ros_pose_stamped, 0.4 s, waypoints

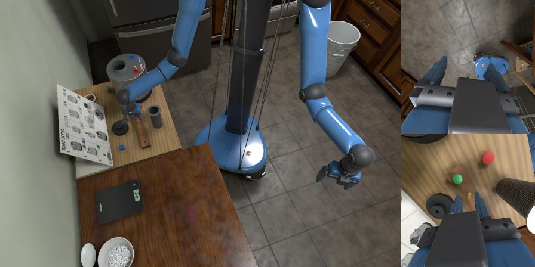R 346 -513 75, -19 -5 -98, -29 96 0, 31. L 526 472 273, 0 0 -100, 0 -100 0, 94. Base. Camera 1033 118 1250, -50 -18 -85, -30 95 -3
right_pose: {position: {x: 0.3457, y: -0.5125, z: 0.0748}, orientation: {x: 0.145, y: -0.985, z: 0.012, w: 0.096}}
right_gripper: {position: 0.0314}
left_pose: {position: {x: 0.5257, y: 0.4719, z: 0.2732}, orientation: {x: -1.000, y: 0.000, z: 0.000, w: 0.000}}
left_gripper: {position: 0.0940}
base: {forward: 0.0000, left: 0.0000, turn_left: 0.000}

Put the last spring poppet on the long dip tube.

right_pose: {position: {x: 0.3445, y: -0.5123, z: 0.0441}, orientation: {x: 0.145, y: -0.985, z: 0.013, w: 0.093}}
left_pose: {position: {x: 0.5255, y: 0.4720, z: 0.2733}, orientation: {x: -1.000, y: 0.000, z: 0.000, w: 0.000}}
base: {forward: -0.0001, left: 0.0001, turn_left: 0.000}
